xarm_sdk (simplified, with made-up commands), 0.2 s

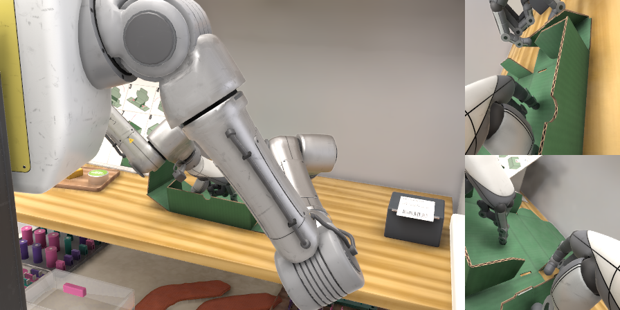R 558 -368 51, 21 8 -97, 91 36 22, 26, tips 15 22 122, 17 83 124, 7 47 80, -11 43 71. L 582 -194 13, 26 11 -96, -47 88 -2, 74, tips 9 11 133, 16 -112 134, 7 -47 80, -11 -43 71. Base. Camera -566 -444 540, 93 16 -31, 18 -98 3
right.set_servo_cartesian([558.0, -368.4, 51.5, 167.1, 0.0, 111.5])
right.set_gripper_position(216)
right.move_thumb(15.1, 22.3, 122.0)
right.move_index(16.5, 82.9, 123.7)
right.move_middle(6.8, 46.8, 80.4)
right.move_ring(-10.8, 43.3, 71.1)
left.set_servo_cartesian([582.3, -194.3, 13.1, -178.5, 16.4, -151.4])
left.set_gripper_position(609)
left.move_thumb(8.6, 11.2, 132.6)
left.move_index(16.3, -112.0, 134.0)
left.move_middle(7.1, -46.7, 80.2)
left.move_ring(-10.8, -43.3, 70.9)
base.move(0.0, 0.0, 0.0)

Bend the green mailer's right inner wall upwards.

right.set_servo_cartesian([561.6, -357.4, 36.4, 167.0, -0.2, 111.4])
right.set_gripper_position(240)
right.move_thumb(14.3, 19.4, 122.8)
right.move_middle(6.8, 46.8, 80.5)
right.move_ring(-10.8, 43.2, 71.1)
left.set_servo_cartesian([581.8, -192.1, -3.9, -178.8, 15.8, -151.4])
left.set_gripper_position(486)
left.move_thumb(11.5, -9.1, 137.4)
left.move_index(20.6, -97.5, 137.5)
left.move_middle(7.1, -46.7, 80.3)
left.move_ring(-10.7, -43.3, 70.5)
base.move(0.0, -0.1, 0.0)
